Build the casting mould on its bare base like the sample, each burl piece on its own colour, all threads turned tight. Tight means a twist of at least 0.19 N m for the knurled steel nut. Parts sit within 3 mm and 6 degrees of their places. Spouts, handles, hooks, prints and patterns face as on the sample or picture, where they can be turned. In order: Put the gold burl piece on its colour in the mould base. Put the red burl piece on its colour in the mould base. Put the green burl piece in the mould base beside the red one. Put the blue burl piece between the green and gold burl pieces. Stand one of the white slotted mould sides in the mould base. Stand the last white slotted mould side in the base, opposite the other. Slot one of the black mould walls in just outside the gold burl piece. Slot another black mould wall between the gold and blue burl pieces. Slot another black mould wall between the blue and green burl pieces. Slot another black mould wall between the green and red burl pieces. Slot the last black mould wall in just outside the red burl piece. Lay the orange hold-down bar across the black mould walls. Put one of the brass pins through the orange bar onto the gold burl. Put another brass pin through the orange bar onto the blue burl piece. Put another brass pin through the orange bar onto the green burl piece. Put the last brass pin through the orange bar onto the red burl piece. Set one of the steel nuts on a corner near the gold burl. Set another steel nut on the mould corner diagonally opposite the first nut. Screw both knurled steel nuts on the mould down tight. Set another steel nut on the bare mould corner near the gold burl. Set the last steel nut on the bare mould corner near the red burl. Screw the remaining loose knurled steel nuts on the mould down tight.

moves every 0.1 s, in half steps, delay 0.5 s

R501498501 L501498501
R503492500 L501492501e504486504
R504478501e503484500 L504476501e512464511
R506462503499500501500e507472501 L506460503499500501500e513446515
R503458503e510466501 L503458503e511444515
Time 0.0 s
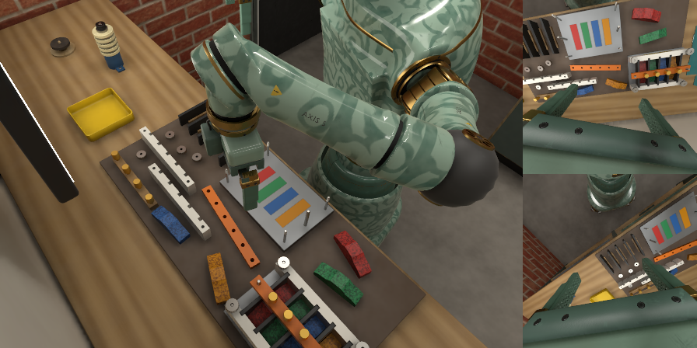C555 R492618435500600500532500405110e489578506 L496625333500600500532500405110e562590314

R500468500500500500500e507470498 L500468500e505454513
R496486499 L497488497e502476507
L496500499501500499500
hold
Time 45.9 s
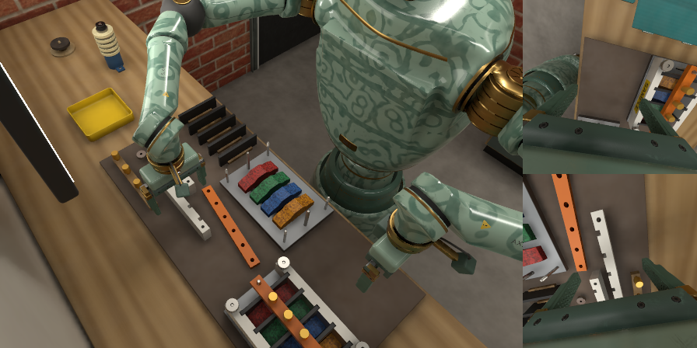C555 R460679357501600499424500435110e463613430 L561664311500600500423500436110e630613293

R499534502500500500465
R500530500
R502520501
R502510501
hold
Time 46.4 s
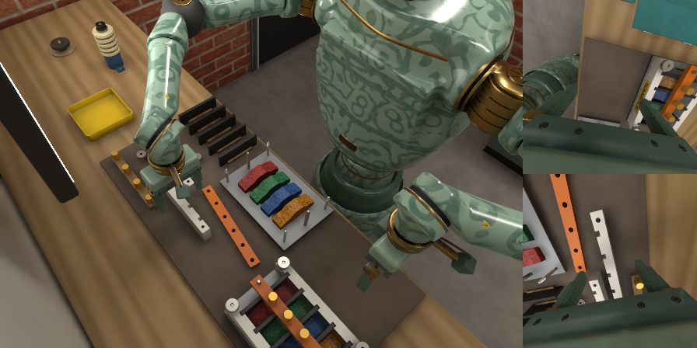C555 R460681357501600499424500435071e463614430 L561664311500600500423500436110e630613293

R500498500
hold
R500498500500500500477
hold
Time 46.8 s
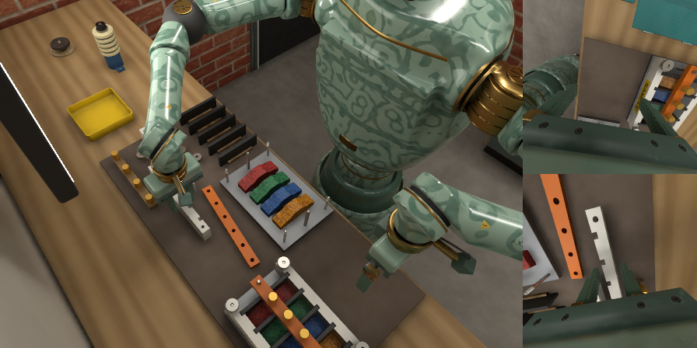C555 R460687357501600499424500435036e464618429 L561664311500600500423500436110e630613293

hold
hold
R502498501
R502488501500500500493
R502474501
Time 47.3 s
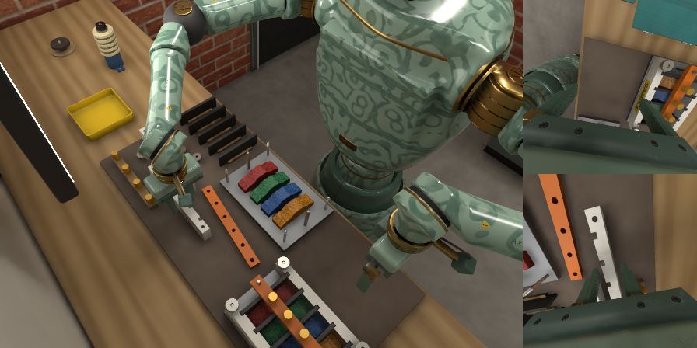C555 R460688357501600499424500435028e464618429 L561664311500600500423500436110e630613293

R504450501
R514434499
R544434495
R576448491
R597462488
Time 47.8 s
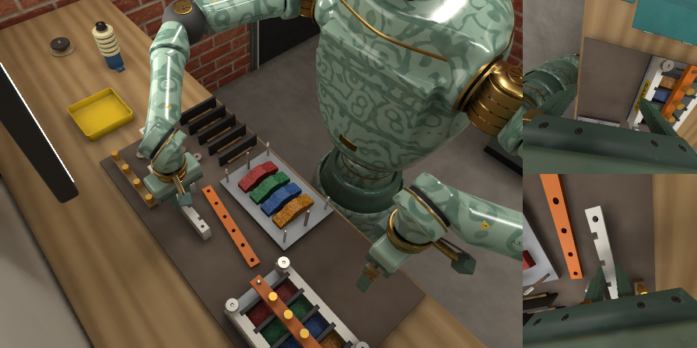C555 R460687357501600499424500435020e464618429 L561664311500600500423500436110e630613293

R607470486
R611474487
R608476487
R597480488
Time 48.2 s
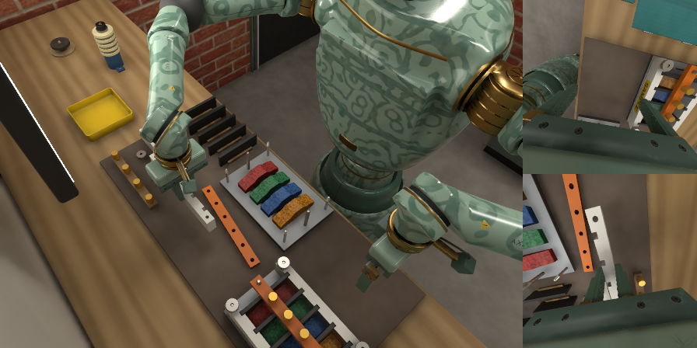C555 R466674356500600499424499435020e464611430 L561664311500600500423500436110e630613293

R582486491
R556496493
R535506496
R517510499
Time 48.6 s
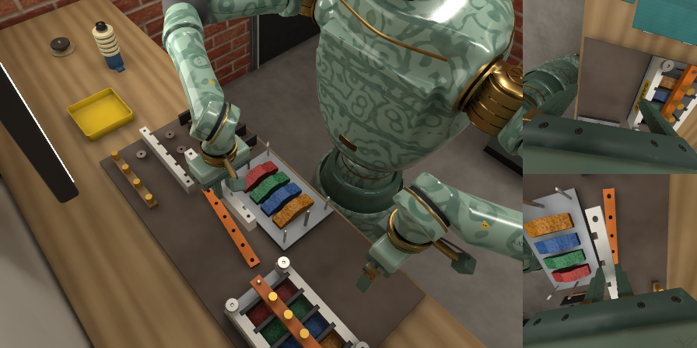C555 R489668354500600499424500435020e467607425 L561664311500600500423500436110e630613293

R507510501
Re498514499
hold
hold
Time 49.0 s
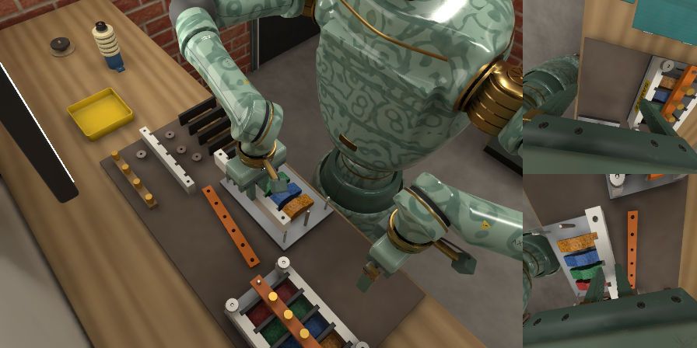C555 R504667352500600499424500435020e471605418 L561664311500600500423500436110e630613293

hold
R500502500
R500506500
R502512501
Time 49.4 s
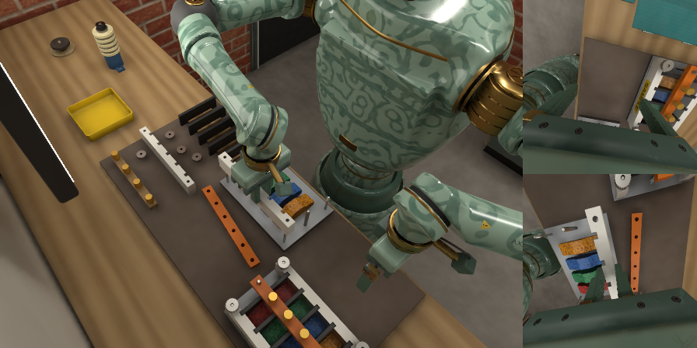C555 R505668352501600499424500435020e471608416 L561664311500600500423500436110e630613293

R502514501503500500500
R500514500504500498500
R498512499503500497500
R498510499
R500508500
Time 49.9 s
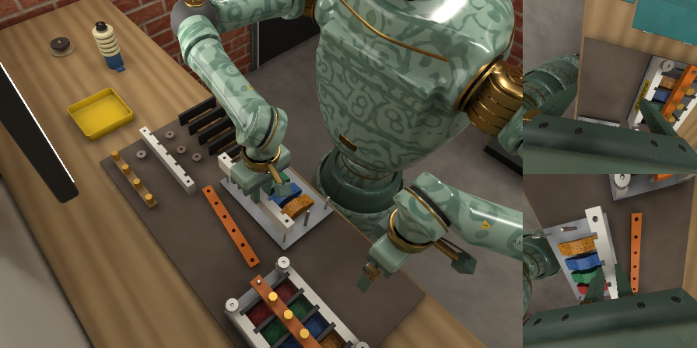C555 R505669351501600499424500435020e471609416 L561664311500600500423500436110e630613293

R499504502
R499502502
R499502502
R500502500
